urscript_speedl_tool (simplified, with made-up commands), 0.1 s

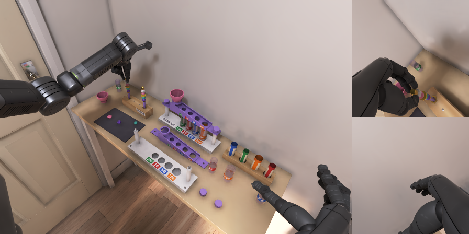R 213 323 185, -4 29 96, 96 -24 11, 96, tips 15 -12 123, 21 106 124, 4 106 125, -13 107 122, -28 104 102. L -221 497 793, 0 100 0, 53 0 -85, 10, tips 15 -35 124, 24 -59 125, 6 -60 125, -10 -40 66, -21 -39 60. Base. Camera 659, 1 68 73, 100 -2 0

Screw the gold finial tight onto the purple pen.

right: speedl(in_tool([0.000, 0.000, 0.000, 0.00, 0.00, 0.00]), a=5)
right: rq_move(0)
right: set_thumb([0.000, 0.000, 0.000])
right: set_index([0.000, 0.000, 0.000])
right: set_middle([0.000, 0.000, 0.000])
right: set_ring([0.000, 0.000, 0.000])
right: set_little([0.000, 0.000, 0.000])
left: speedl(in_tool([0.006, 0.000, 0.002, 0.00, -0.01, 1.35]), a=5)
left: rq_move(248)
left: set_thumb([0.000, 0.000, 0.000])
left: set_index([0.000, 0.011, 0.000])
left: set_middle([0.000, 0.000, 0.000])
left: set_ring([0.000, 0.000, 0.000])
left: set_little([0.000, 0.000, 0.000])
set_base([0.000, 0.000, 0.00])
